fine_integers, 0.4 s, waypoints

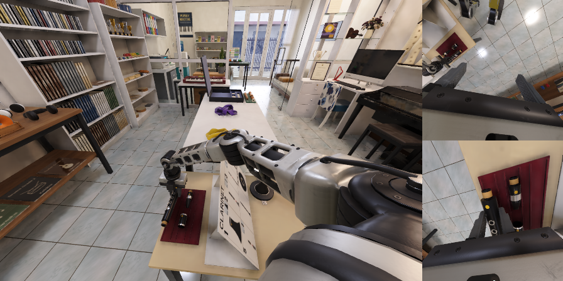R 539 -166 69, 1 5 -100, -69 -72 -4, 28. L 335 170 529, 0 0 -100, 0 100 0, 110. Base. Camera 111 -53 655, 66 -50 -57, -60 -80 0
53928,-16638,6927,-28665,11561,223,2844,33529,17018,52921,1,-31411,13,11000,0,0,0

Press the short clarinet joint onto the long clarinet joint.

54202,-21645,21219,-23482,13369,2312,20,33507,16994,52934,2,-31416,5,11000,7,-1,3
